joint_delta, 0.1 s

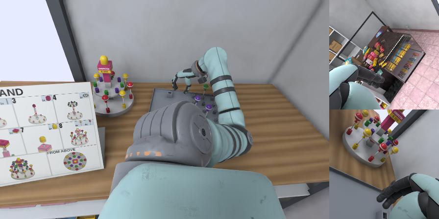R joints -39 28 89 101 113 -111 1, -12 -667 137, 1 0 -100, 89 -46 1, 34, tips 13 16 105, 20 63 106, 5 62 106. L joints 106 93 -55 112 135 -113 84, 414 292 456, 1 0 -100, -100 0 -1, 81, tips 13 10 103, 18 -89 104, 3 -90 105. Torso joints 281. Base. Head -85 44. Camera 42 -83 564, 1 -72 -69, -99 -9 9

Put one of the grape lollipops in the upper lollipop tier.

R484476539478469511507499t500500500i499500500m500500500 L501500500500501499500500 B500500500
